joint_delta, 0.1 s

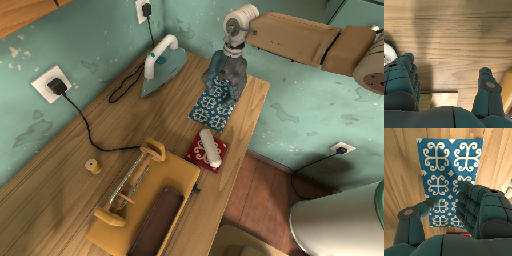R joints 29 37 45 -144 80 -18, 523 -565 39, 0 2 -100, -100 0 0, 45, tips 0 -37 181, 43 34 184, 14 34 184, -14 34 184, -43 34 184. L joints 51 11 30 14 -79 92, 663 242 76, 1 0 -100, 0 -100 0, 156, tips 0 97 180, 43 -93 183, 14 -93 183, -14 -93 183, -43 -93 183. Torso joints 678. Camera 443 -73 558, 17 -48 -86, -89 -44 7

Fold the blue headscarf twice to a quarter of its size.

R505494474494485496501t500500500i500500500m500500500r500500500l500500500
